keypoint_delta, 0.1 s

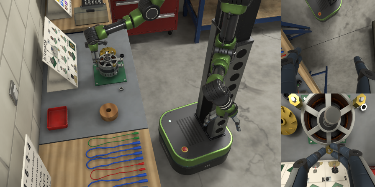R -309 1303 1400, 1 100 -5, 23 -5 -97, 9, tips 0 -13 146, 12 13 147, -12 13 147. L 340 1183 814, 0 100 0, 96 0 -28, 126, tips 0 75 145, 12 -74 147, -12 -74 147. Base. Camera 1439, -2 76 65, 100 3 0

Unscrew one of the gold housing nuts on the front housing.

R497501498500499490510500516t500508496i500494497m500493497 L500500500
